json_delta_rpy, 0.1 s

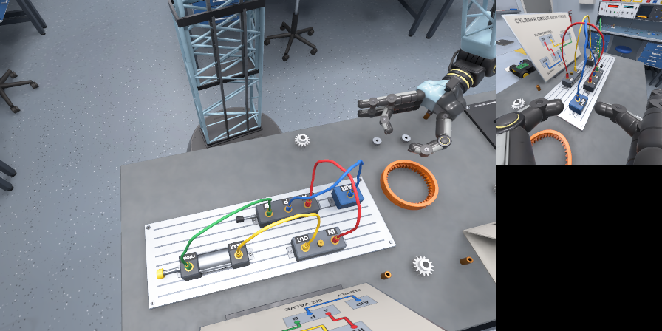R 662 218 204, 28 -86 -43, -95 -31 0, 50, tips 0 -38 159, 30 123 159, 0 36 161, -30 122 160. Base. Camera 906 -273 781, -48 18 -86, 37 93 -2

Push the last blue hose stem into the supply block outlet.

{"done": true}
